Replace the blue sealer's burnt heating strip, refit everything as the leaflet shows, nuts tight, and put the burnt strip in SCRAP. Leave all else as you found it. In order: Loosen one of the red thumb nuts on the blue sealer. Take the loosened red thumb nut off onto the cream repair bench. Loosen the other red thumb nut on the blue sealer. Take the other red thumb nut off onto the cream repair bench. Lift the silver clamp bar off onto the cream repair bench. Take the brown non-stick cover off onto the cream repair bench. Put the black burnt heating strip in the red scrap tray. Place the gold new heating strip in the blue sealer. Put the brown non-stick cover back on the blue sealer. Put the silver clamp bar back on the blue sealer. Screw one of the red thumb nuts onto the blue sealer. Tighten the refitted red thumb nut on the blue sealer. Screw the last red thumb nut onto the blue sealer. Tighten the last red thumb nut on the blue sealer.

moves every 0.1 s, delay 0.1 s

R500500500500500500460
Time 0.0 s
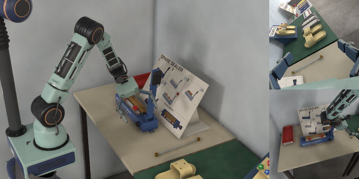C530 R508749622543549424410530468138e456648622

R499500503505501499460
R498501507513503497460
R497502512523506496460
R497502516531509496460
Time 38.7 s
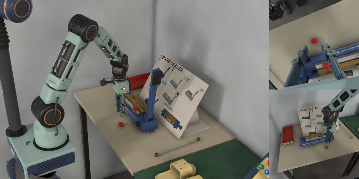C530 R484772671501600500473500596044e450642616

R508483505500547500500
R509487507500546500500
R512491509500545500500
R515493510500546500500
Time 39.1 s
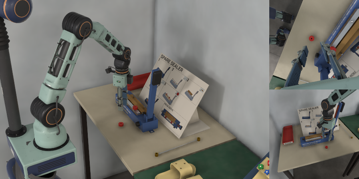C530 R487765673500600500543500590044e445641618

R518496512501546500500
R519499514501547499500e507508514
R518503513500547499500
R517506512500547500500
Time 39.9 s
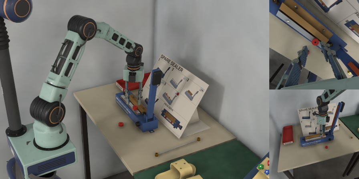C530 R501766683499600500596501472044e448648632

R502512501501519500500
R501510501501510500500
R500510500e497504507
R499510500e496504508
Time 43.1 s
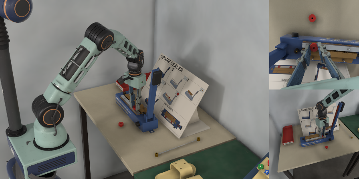C530 R502774684500600501422500562024e465654621

R500500498499446500500
R500500498499447499500
R500500498499447499500
R500500498499447499500
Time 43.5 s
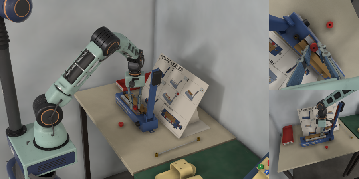C530 R502774684500600501401500485024e471657616

R501500498499447499500e515511488
R501500498499446499500
R501500498499446500500
R501500498499448500500
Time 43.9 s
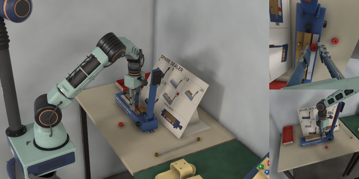C530 R502774684500600500436500423024e477661611

R502500499499447500500
R502500499499447499500
R502500499499447499500
R502500499499447499500e514516490
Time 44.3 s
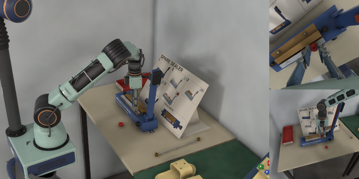C530 R501774684500600500521500402024e483666607

R502500499499446499500
R502501499499447500500
R502501499499451499500
R502501500500469499500
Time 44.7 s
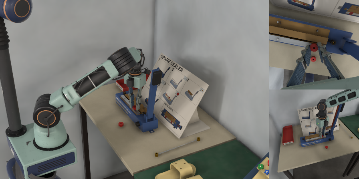C530 R501774684500600500585500448024e488672603

hold
hold
hold
R501501500500501499513
hold
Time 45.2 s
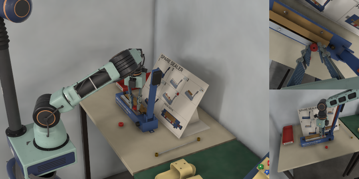C530 R502774684500600500593501465024e490674602

hold
R500500500500500500500
R500500500500512500500
R500500500500534500500
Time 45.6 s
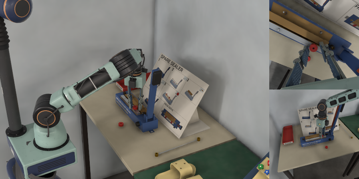C530 R502774684500600500593500464037e489674602

R499500500500548500500e492489507
R499500500501553500500
R500500500501554501500
R500499501500553501500
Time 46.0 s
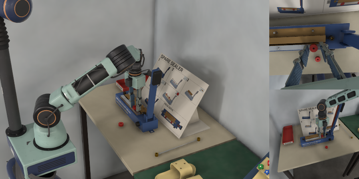C530 R502774684500600500562500421037e486669604

R500500500500553500500
R500500500500553500500
R500500500501553500500
R500500500501554500500e488490508
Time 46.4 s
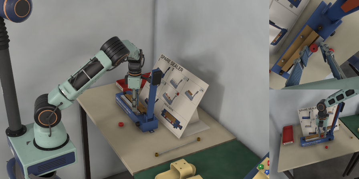C530 R502774684500600500475500403037e480663609

R499500500500553500500
R500500500500553501500
R500499500500553500500
R500499500500552500500
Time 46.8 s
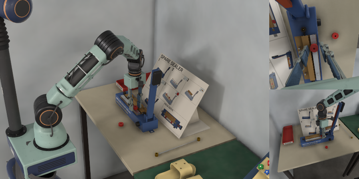C530 R502774684500600500412500453037e475659613

R499500500500553500500
R500500500501553500500
R500500500501554500500e490494508
R500500500500554500500
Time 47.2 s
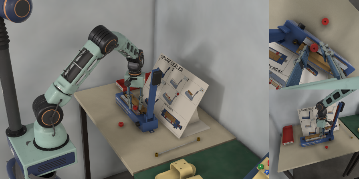C530 R502774684500600500405500531037e468655618

R500500500500554500500
R500500500501553500500
R500500499501552500500
R500500500500553501500
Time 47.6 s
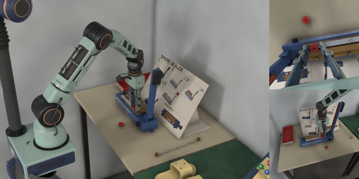C530 R502774684500600500450500587037e463653623

R499500500500554501500
R500500500500553500500
R500500500500553500500
R500500500500553500500
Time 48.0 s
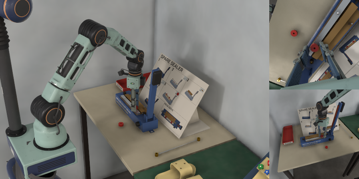C530 R502774683500600500538500593037e458652628

R500500500500553500500e490499508
R500500500500553500500
R500500500500553500500
R499500500500553500500
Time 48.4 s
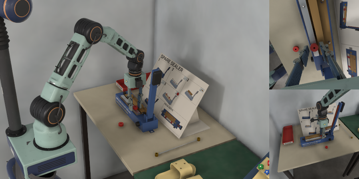C530 R502774684500600500589500545037e453652632

R499500499500552500500
R500501499500553500500
R500501500500541500500
R500500501500519500500
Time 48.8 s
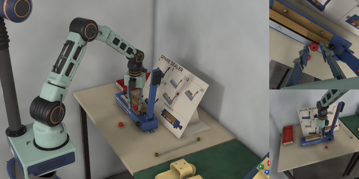C530 R502774683500600500590500456037e448652637

hold
hold
hold
R500500500500499499463
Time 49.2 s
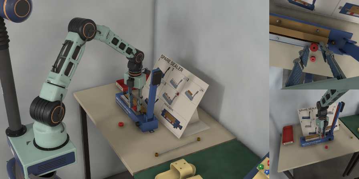C530 R502774684500600500581500441037e447652638

hold
R500500500500500500500
hold
hold
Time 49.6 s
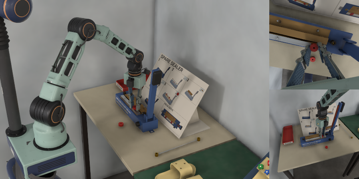C530 R502774684500600500581500442026e447652638

hold
R500500500500488500500
R500500500500466500500
R500500500499451500500
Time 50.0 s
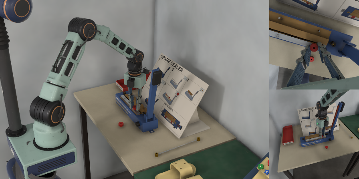C530 R502774684500600500585500448025e447652638

R500500500499448500500
R500500500500447500500
R500500500500446500500
R499500500500446500500
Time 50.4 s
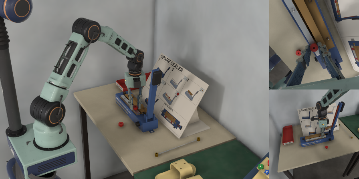C530 R502774684500600500595500532025e452652634

R499500500500447500500
R499500500500446500500
R499500500500447500500
R499500500500447500500
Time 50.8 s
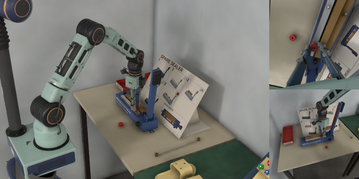C530 R502774684500600500541500591025e456652629

R499500499500446500500e514502487
R499500499499446500500
R499500499499447500500
R499500499499448500500
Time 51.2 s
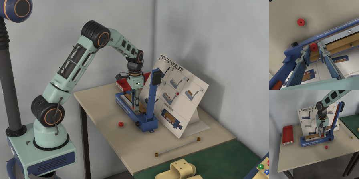C530 R502774684501600501461500592025e462653624

R499500498499447500500
R499500498499447500500
R500500498498447500500e515507489
R500500498498447500500
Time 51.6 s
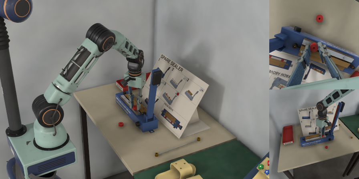C530 R502774684500600501410500544025e467654620

R500500498499447500500
R500500498499447499500
R501500498499446499500
R501500498499447499500
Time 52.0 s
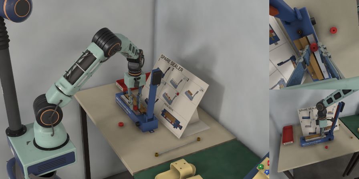C530 R502774684500600500406500465025e473658615

R501500498500447499500e515511487
R502500498500447500500
R502500498500447500500
R502500499500447499500
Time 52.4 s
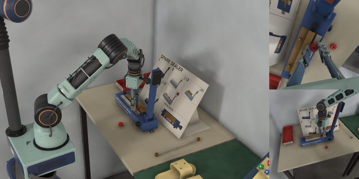C530 R501774684500600500471500404025e479662610

R502500499499447499500
R502500499499447499500
R502500499500447500500e514515490
R502500499500447500500
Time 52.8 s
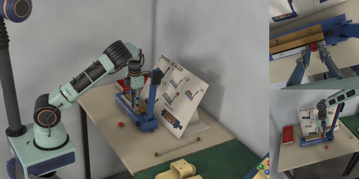C530 R501774684500600500550500413025e484667606

R502500500500447499500
R502500500500459499500
R502500500500481500500
hold
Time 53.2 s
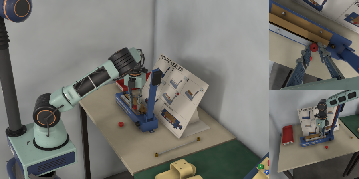C530 R501774684500600500593500463025e489673602

hold
R502500500500500499511
hold
R502500500500501500500
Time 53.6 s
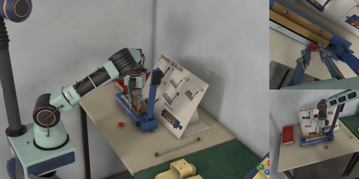C530 R501774684500600500594500465025e489673602

hold
R499501500500504500500e501502500
R499501500500523500500e497497503
R499500500500543500500
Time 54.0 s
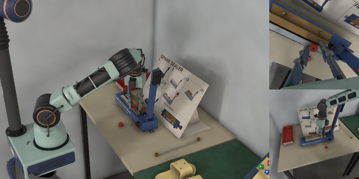C530 R502774684500600500591500458036e489673602

R499499500500552500500
R500500500500553500500
R500500500501553500500
R500500500501554500500
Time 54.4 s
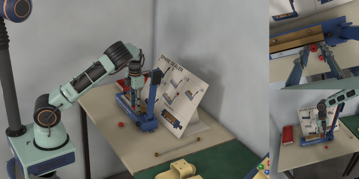C530 R502774684500600500535500406036e484667606

R500500500501553501500e490490508
R500500500500553501500
R500500500500553500500
R499499501500553500500
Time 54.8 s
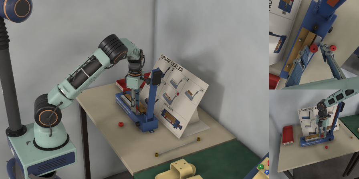C530 R502774683500600500455500411036e479662610

R500499500500553500500
R501500500500553500500e488492509
R500500500501553500500
R499500499501553500500
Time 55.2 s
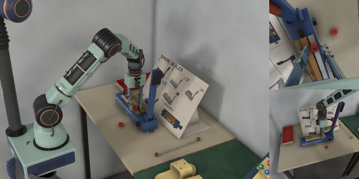C530 R502774684500600500404500472036e473658615

R499500500500553500500
R500500500500553501500
R501500500500553500500
R500500500500553500500
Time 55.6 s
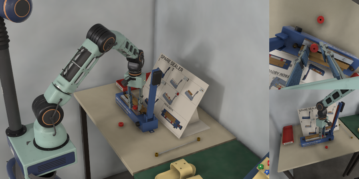C530 R502774684500600500409500541036e467655619

R499500500501553500500
R500500500501553500500e490497508
R500500500500552500500
R500500500500553500500
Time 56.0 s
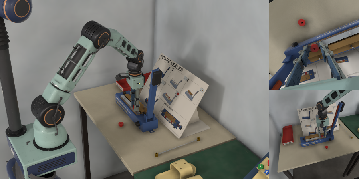C530 R502774683500600500478500598036e462653624

R500500500500553500500
R500500500500553500500
R500500500500553500500
R499500500501554500500
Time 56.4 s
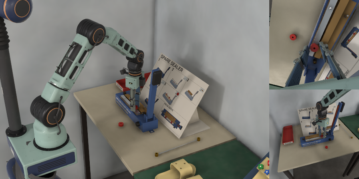C530 R502774684500600500555500583036e457652629

R500500500501554500500
R500500500500553500500e491500509
R500500500500552500500
R500500499500553500500
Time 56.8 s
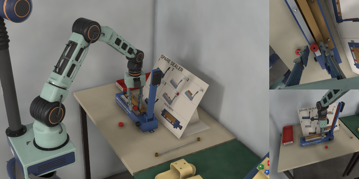C530 R502774684500600500599500516036e452652633

R499500500500553500500
R500500500500549500500
R500500500500530500500
R500500500500510500500
